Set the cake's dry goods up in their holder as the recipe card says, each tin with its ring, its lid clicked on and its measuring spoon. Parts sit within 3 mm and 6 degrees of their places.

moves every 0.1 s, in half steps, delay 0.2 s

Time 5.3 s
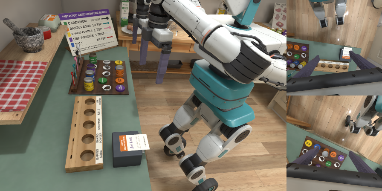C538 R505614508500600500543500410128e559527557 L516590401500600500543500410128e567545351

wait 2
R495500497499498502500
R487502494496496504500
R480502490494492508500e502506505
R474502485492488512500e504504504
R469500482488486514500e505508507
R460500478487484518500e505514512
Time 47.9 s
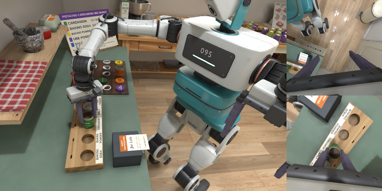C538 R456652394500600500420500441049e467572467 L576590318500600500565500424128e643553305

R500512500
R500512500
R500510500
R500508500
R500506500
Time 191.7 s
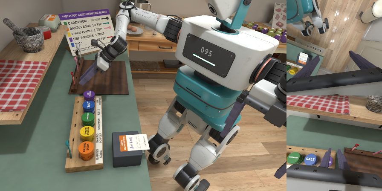C538 R437635442435575489484501599027e488569523 L576590318500600500565500424128e643553305

R479504608
R480504606500502500500
R478504606
R475506604e575512524
R475510604500502500500e562512515
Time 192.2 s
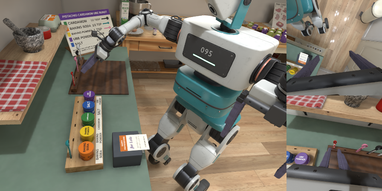C538 R432637471436576490485500599027e515579541 L576590318500600500565500424128e643553305

R472512600e545506509
R467516593e527500504
R466524572e506498501
R469528549
R477524524
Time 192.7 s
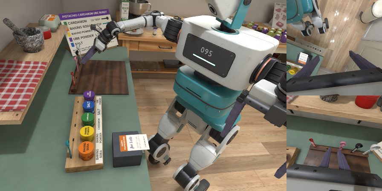C538 R424640499436576490486500599027e530581545 L576590318500600500565500424128e643553305

R484516505
R492508498
hold
R499500502
hold
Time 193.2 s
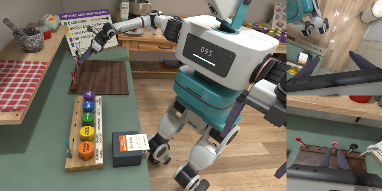C538 R418645505436576490486500599027e528581545 L576590318500600500565500424128e643553305

hold
hold
R492510498
R483520498
R477530497501500498500
R473532496501500498489
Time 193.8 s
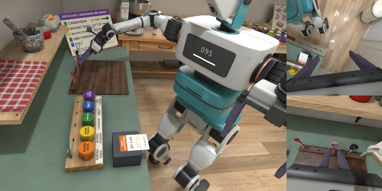C538 R417647506436576491486500599027e527581545 L576590318500600500565500424128e643553305

R478526496
R487516500
R495508502
hold
hold
